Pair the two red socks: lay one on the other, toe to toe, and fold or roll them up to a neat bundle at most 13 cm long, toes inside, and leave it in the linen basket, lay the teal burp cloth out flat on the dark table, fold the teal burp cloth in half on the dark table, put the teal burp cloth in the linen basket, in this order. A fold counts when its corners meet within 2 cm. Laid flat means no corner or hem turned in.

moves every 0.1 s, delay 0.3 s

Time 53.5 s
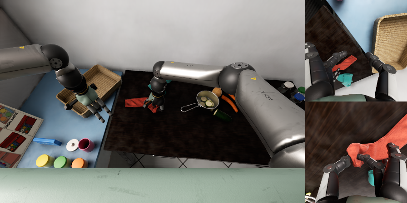C558 R506679354498600501428498570002t500487643i523580644m500506643r477578645e565576319 L429644337500599510429493570045t500532645i523400632m500469647r477397629e373548290 E500557

R482495510500483499500
R478501513500489500500
R475506515500495500500
R478511513
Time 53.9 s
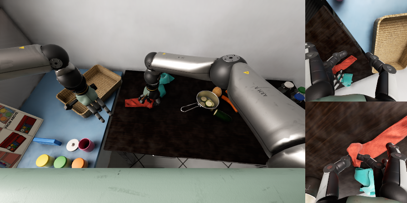C558 R499672358499600499415500552002t500487643i523579645m500506643r477578645e555571321 L429644337500599510429493570045t500532645i523400632m500469647r477397629e373548290 E500557

R481514510e444510480
R486515508e449509476
R489512507502500501500e462508480
R491509506503500501500e484500492
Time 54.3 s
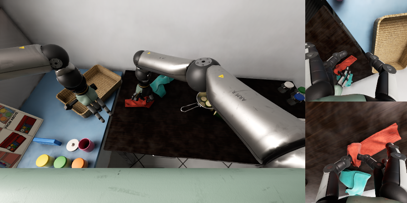C558 R489675365500600499409501543002t500487643i523579645m500506643r477578645e535572317 L429644337500599510429493570045t500532645i523400632m500469647r477397629e373548290 E500557

R498510500501500501500e500492503
R505507496499500500500e503494503
hold
hold
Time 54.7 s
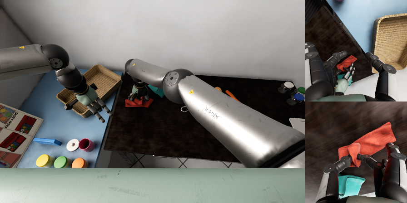C558 R483681369499600501410499543002t500487643i523578645m500506643r477578645e521574310 L429644337500599510429493570045t500532645i523400632m500469647r477397629e373548290 E500557

hold
R500499499500500502500t500518491i500501499m500478487r500501499
R499498501500500503500t500507496i500509495m500491495r500510495
R499498500500500504500t500492500i500516491m500511502r500517491e503506500
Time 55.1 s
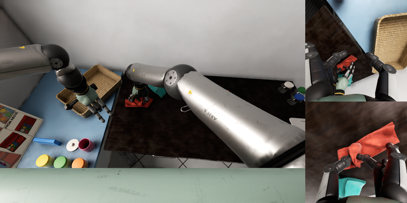C558 R483683368499600500410499543002t500487643i523578645m500506643r477578645e521572311 L429644337500599510429493570045t500532645i523400632m500469647r477397629e373548290 E500557

R499498499500500504500t500484502i500518489m500521504r500515491
R500499499500500504500t500483502i500513491m500523504r500512492
R499498499500500505500t500488501i500508493m500514502
R499498500500500505500t500495500i500505495m500505500r500507494e507504502
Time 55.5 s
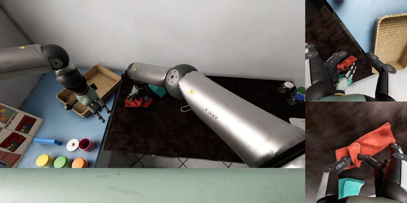C558 R482683369495600500410496543005t500486643i523587641m500508643r477587641e523572312 L429644337500599510429493570045t500532645i523400632m500469647r477397629e373548290 E500557

R499497500501500504500r500505496e505505501
R499498499500500504500
R497497500500500505500i500504496r500504497
R491493504500500508500r500504496
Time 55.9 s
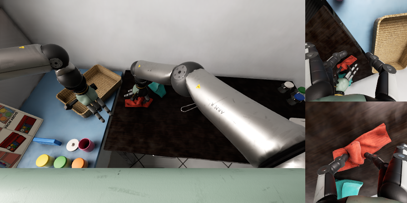C558 R481682370489599500410490543040t500471645i523598633m500528647r477596635e527572314 L429643337500599510429493570045t500532645i523400632m500469647r477397629e373548290 E500557

R486486507500500511500r500503497
R491474503500500508500r500504497
R501462498i500504496r500503498
R512459493502497499500r500503497 L504501501499498500500
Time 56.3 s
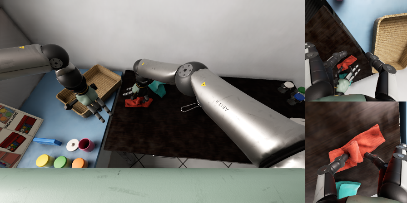C558 R478681371481598500411483543040t500470645i523598633m500528646r477600632e530573315 L429644337500599510429493570045t500532645i523400632m500469647r477397629e373548290 E500557

R520464489503494497500r500501499 L507505504499495500500
R528474486503490495500e527470508 L510509509498492500500
R533482484504486493500r500502498e523471505 L513511512498490500500
R536485483505485492500i500504497e523472503 L514512513498490500500
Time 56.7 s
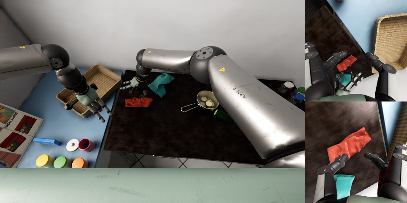C558 R477667371475597501412477541040t500470645i523597634m500528646r477602630e542562321 L430644337500600510428493569045t500532645i523400632m500469647r477397629e374548291 E500557

R536486482505485492500e522474501 L514513513498490499500
R537486481506485492500e521473499 L515513513498489499500
R537486482506485492500i500504496e520475498 L515513513498489500500
R537487482505485491500r500503497 L515512513498489500500
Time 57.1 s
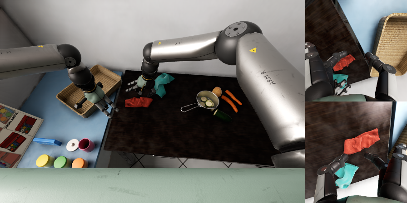C558 R490658365484599504404483522040t500470645i523598634m500528646r477601631e555549323 L434649342499600506419495559045t500532645i523400632m500469647r477397629e380551298 E500557

R536488483505485492500t500498500i500504497m500502500 L514512513498489499500
R536489483504485493500t500497500i500503498m500503500 L514513514498489499500
R536489482503484494500i500503497e531491494 L515514514499489500500
R538491482501483495500i500501499e541503493 L516514514500488500500
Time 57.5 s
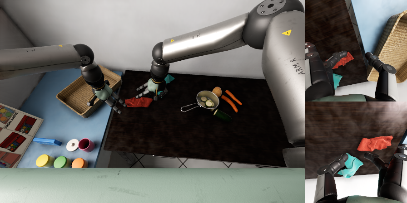C558 R506653358495599510400495498040t500470645i523599632m500528646r477601631e565537322 L440655348499600502410498544045t500532645i523400632m500469647r477397629e388555305 E500557

R541492482499483497500i500502498e544502490 L517515515500488500500
R541492482498483498500e545503487 L517514516500488500500
R539493482499482498500e541501485 L516514515501488500500
R539494482499482497500e537500484 L516515515501487500500
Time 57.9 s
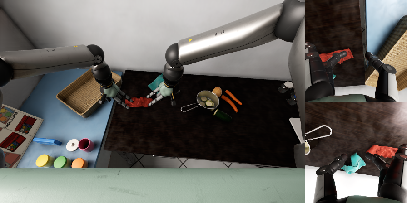C558 R522648350500599514404504474045t500468645i523601631m500531646r477601631e579532320 L446662355500600499404500528045t500532645i523400632m500469647r477397629e397559311 E500557

R537494482498483497500e537503482 L515515514501488500500
R538494482498483497500e539506479 L515515515501488500500
R535495484499484498500e534509479 L514514513500489500500
R523496489499489498500e522508486 L510508508500493500500
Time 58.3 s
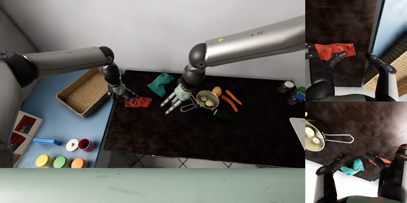C558 R539645343500599513414506449045t500468645i523601631m500531646r477601631e597532313 L453669362500600499400500509045t500532645i523400632m500469647r477397629e407565315 E500557

Re505504497 L503502502501497500500
hold
R497499500
hold
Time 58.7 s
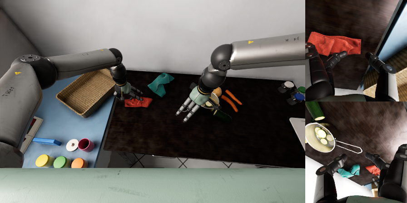C558 R553643336500599510428507431045t500468645i523601631m500531646r477601631e612535304 L459674368500600499400500494045t500532645i523400632m500469647r477397629e416569318 E500557

hold
L519492499500505500500t500498500i500497497m500502500
L537485499500510500500t500495500m500505500
L546484498500512500500m500505500
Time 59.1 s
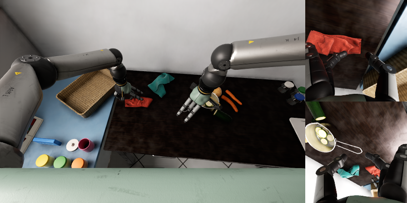C558 R553643336501599510428507431045t500468645i523601631m500531646r477601631e612535304 L459674368500600500400500493045t500532645i523400632m500469647r477397629e417569318 E500557

L544490498500511500500t500495500i500497497m500505500
L545497499500511500500t500497499m500505499
L543505498500511500500t500492498i500499499m500512497r500504503
L543511498501511500500t500499500i500496497m500501500r500500499e549506501
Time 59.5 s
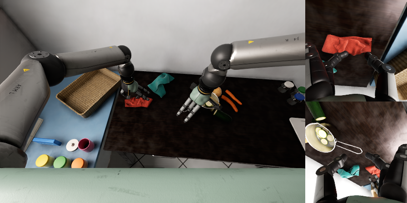C558 R553643336501599510428507431045t500468645i523601631m500531646r477601631e612535304 L471670368500600499400500504038t500529645i523401632m500473647r477397629e425568320 E500557

L539513498501510500500t500500501i500497498m500497501r500499499e548505498
L525508498501507500500i500496496e532505497
Li500498498
L498499499i500497497
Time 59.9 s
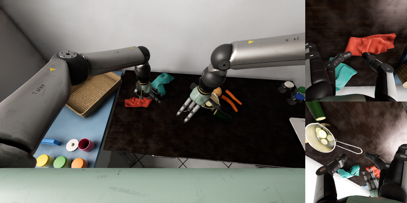C558 R553643336501599510428507431045t500468645i523601631m500531646r477601631e612535304 L491672368500600499402500521025t500524644i523401633m500481645r477400631e443569321 E500557

hold
hold
hold
hold
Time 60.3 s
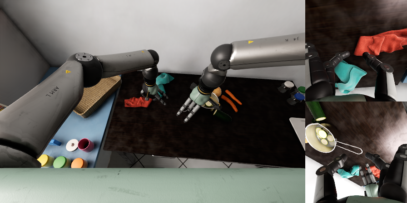C558 R553643336500599510428507431045t500468645i523601631m500531646r477601631e611535304 L497674368499600500404499527032t500526645i523400631m500476646r477397629e450570321 E500557

hold
L498499498
L497499498
hold
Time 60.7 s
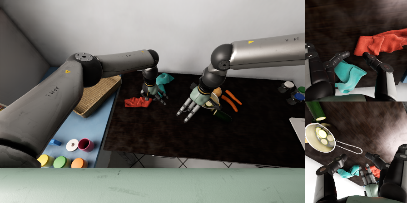C558 R553643336500599510428507431045t500468645i523601631m500531646r477601631e611535304 L497674368500600500404500527032t500526645i523399631m500476647r477397629e450570321 E500557

hold
hold
L496511496500494501500t500501500m500499500
L493522493500488502500
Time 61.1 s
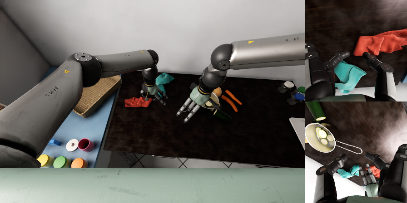C558 R553643336500599510428507431045t500468645i523601631m500531646r477601631e612535304 L497674367500600500404500527032t500526645i523399631m500476647r477397629e449570321 E500557

L493525493500489502500
L496519495501493502500
L498516496
L498513498
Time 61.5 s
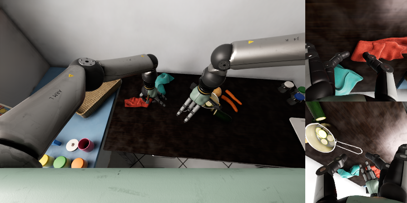C558 R553643336500599510428507431045t500468645i523601631m500531646r477601631e611535304 L495681366498600500401498516033t500526645i523399631m500476647r477397629e450573320 E500557

hold
L499506498
Lt500502501
hold
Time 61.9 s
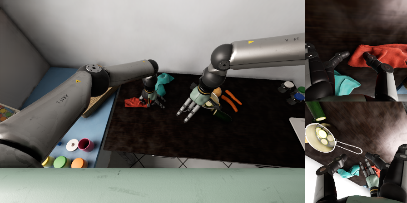C558 R553643337500599510428507431045t500468645i523601631m500531646r477601631e611535305 L494686366495600501401495512032t500525644i523399631m500475647r477397629e454578318 E500557

Lt500502501
Lt500501501i500498498m500502500
L499503498
L499502498t500495499i500499499m500509497r500503502
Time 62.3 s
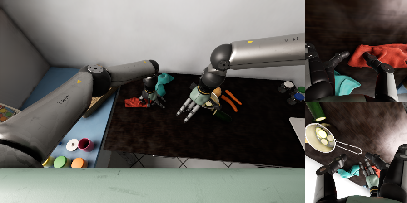C558 R553644337500599510428507431045t500468645i523601631m500531646r477601631e611535305 L495686366495600501401495512033t500526644i523399631m500475647r477397629e455578318 E500557

L498502498499500498500t500499501i500497498m500502500r500499500
Lt500497501m500502501r500499499
Lt500497501
Lt500500501m500501500
Lt500493498i500503502m500512496r500503503
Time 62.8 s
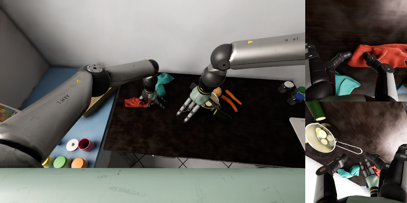C558 R553643337500599510428507431045t500468645i523601631m500531646r477601631e611535305 L494686366495600500401495512026t500525644i523400632m500481645r477399630e454578318 E500557

Lt500499500i500499500m500502500r500500501
Li500499499
Lt500492498i500501501m500509497r500502501
Lt500485495i500505504m500522490r500504504
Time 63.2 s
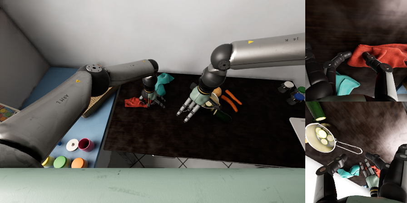C558 R553643337500599510428507431045t500468645i523601631m500531646r477601631e611535305 L494686366495600500401495512023t500523644i523399630m500483646r477398629e454578318 E500557

Lt500479492i500506505m500528485r500506505
Lt500481493i500506505m500522488r500506504
Lt500485495i500506505m500516492r500506505
Lt500484494i500507505m500519490r500506504
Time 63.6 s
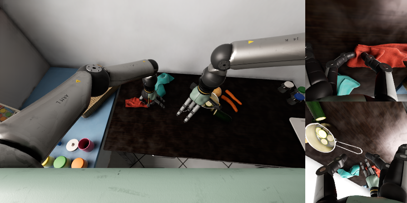C558 R553643337500599510428507431045t500468645i523601631m500531646r477601631e611535304 L494686366495600500401495512006t500518643i523400631m500494642r477402633e454578318 E500557

Lt500483493i500507504m500520489r500507504
Lt500482492i500507504m500521488r500505503
Li500507504r500505503
L500503498i500507504r500505503
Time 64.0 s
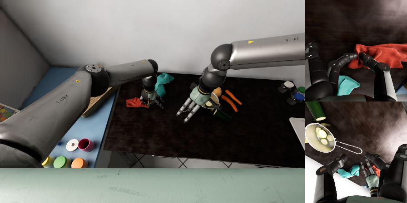C558 R553643337500599510428507431045t500468645i523601631m500531646r477601631e612535304 L494686366496600500401496512000t500514642i523407637m500497641r477409638e454578318 E500557

Li500507504
Li500506503
hold
L498496497
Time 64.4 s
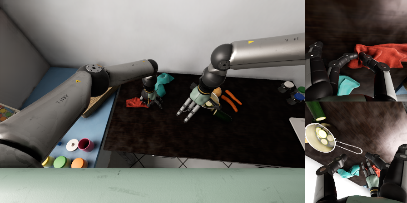C558 R553643337500599510428507431045t500468645i523601631m500531646r477601631e611535304 L494686366496600500401496512000t500514643i523416642m500497642r477416642e454578318 E500557

L495484498r500501500
L490475499t500482492
L486471499m500522487r500501500
L481474498500499496500t500481491r500503501
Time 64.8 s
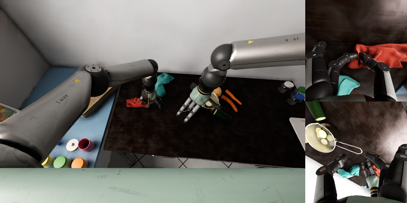C558 R553643337500599510428507431045t500468645i523601631m500531646r477601631e611535304 L494685366496600500401496512000t500514643i523422645m500497642r477418644e453577319 E500557

L477479499499496489500
L472485500498494484500
L469490500498494483500
L468496499499496484500
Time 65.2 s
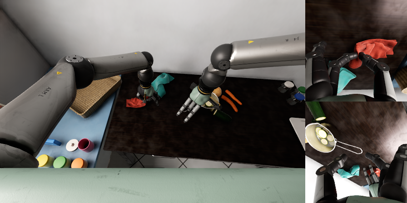C558 R553643336500599510428507431045t500468645i523601631m500531646r477601631e611535304 L489675365498600500401498511000t500514643i523422645m500497642r477420644e440571321 E500557

L469502499499498485500m500523486
L470508499499500486500e467507485
L472511500499500488500e476508486
L475516500500500491500e485510490
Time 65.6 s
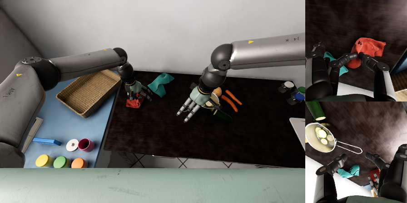C558 R553643336500599510428507431045t500468645i523601631m500531646r477601631e612535304 L477670366522598499402522503000t500513643i523422645m500496642r477422645e415571317 E500557

L482518500
L488515499
L496507499
hold
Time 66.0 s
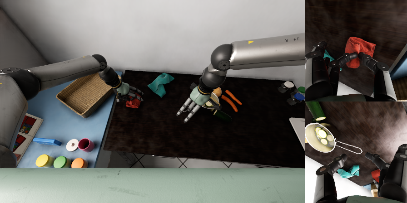C558 R553643336501599510428507431045t500468645i523601631m500531646r477601631e612535304 L466675366539592498408539503000t500513643i523422645m500496642r477422645e402575310 E500557

hold
hold
L496499499
L492499499m500523487
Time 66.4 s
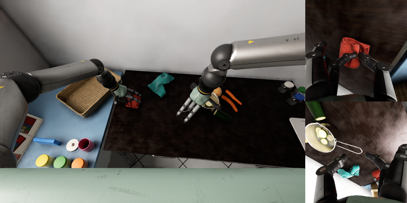C558 R553643336500599510428507431045t500468645i523601631m500531646r477601631e612535304 L462680367539592498408539503000t500513643i523422645m500496642r477422645e402577310 E500557

L493499499500500501500t500489495i500494497m500513493r500494497
L496499499t500503500i500486492m500494501r500486492
L498499499500500502500t500512502i500482489m500480504r500479487
L498499499t500514502i500484489m500478504
